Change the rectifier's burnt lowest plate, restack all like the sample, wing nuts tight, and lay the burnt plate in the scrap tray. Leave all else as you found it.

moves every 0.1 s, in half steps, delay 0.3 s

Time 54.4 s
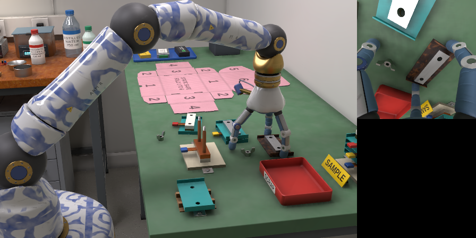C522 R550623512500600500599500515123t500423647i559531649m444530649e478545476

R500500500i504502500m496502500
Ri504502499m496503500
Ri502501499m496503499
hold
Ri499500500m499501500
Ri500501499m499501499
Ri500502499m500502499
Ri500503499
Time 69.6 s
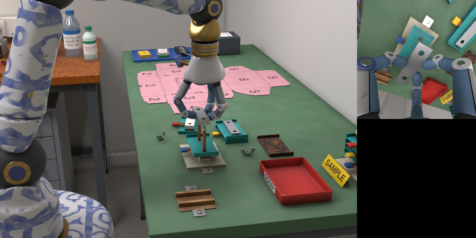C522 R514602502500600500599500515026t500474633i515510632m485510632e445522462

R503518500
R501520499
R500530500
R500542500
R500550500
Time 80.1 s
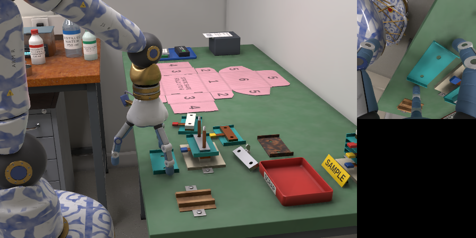C522 R482623495500600500599500515137t500423647i566538647m434538647e424518456

R515404511
R536406529
R557422548
R577454564500498500500
R584480571500496500500
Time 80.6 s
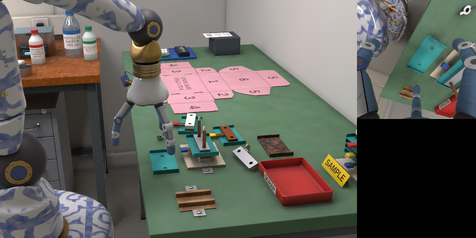C522 R483608496500600500599500516137t500423647i566538647m434538647e419518453

R590496576
R592502578501496499500
R589512578
R583528572501498499500
R570558560501498499500
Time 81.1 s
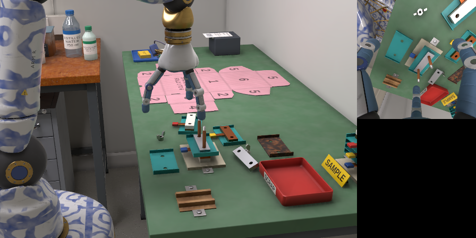C522 R502596511500600499599500517137t500423647i566538647m434538647e438520462

R552582544501498499500
R528580526
R512566511
R501538501
R500514500
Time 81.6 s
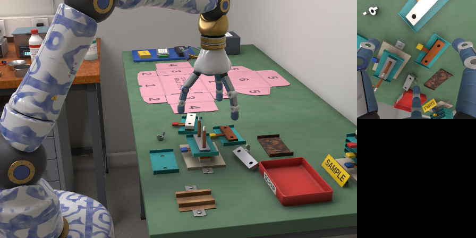C522 R521607527499600500598501519137t500423647i566538647m434538647e460531475

hold
R500500500
R500504500
R501516499
R503530497
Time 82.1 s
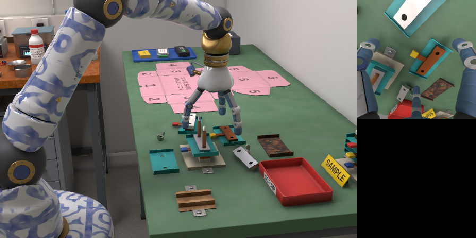C522 R522615529500600500598500519137t500423647i566538647m434538647e463533476

R503538497
R501536499
R499522499
hold
hold
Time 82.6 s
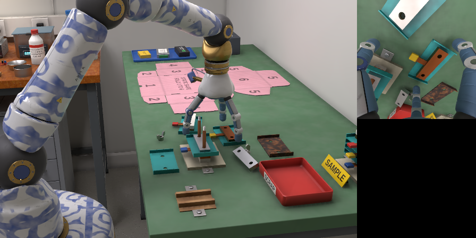C522 R523621528500600500598500519137t500423647i566538647m434538647e464534477

hold
Ri493497500m507496500
Ri485492502m515492502
Ri485492502m515492502
Ri484491501m515491501
Ri480489501m519490501
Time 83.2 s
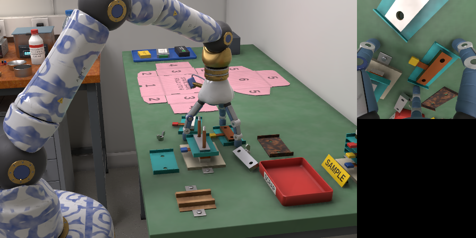C522 R523624528500600500598500519135t500423647i565537647m436537647e464534477

Ri479491501m521491501
Rm521494501
R500502500i480495501
Ri480496501
hold
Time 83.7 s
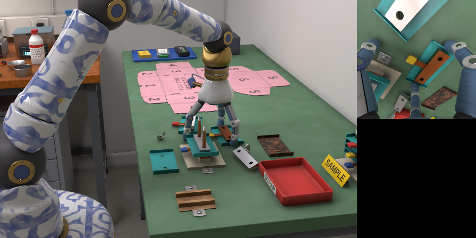C522 R523623528501600500598499519121t500423647i557529648m443529648e464534477

hold
R500480500
R500454500
R499418499
R496398493
R486392476
R472406454500502500500
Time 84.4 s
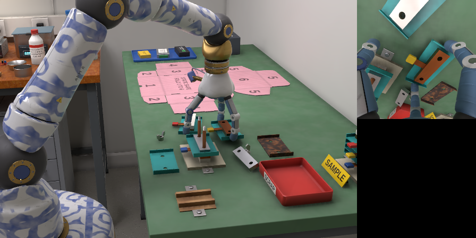C522 R523617528500600500598500519120t500423647i557528648m443528648e463533477

R455434428500504500500
R445464413499504501500
R442484410499504501500
R446498417499504501500
R461514439
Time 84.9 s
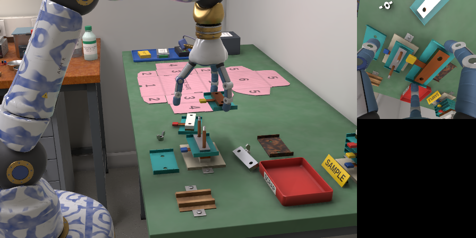C522 R516595517501600501598499518120t500423647i557528648m443528648e452526469

R476526464499502501500
R491520483
R497508494
hold
hold
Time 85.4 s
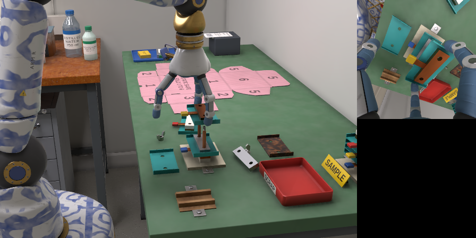C522 R505598501500600500599500515120t500423647i557528648m443528648e437519460

R499502499500498500500
R498506496500496500500
R498512496
R499516499
R499524499
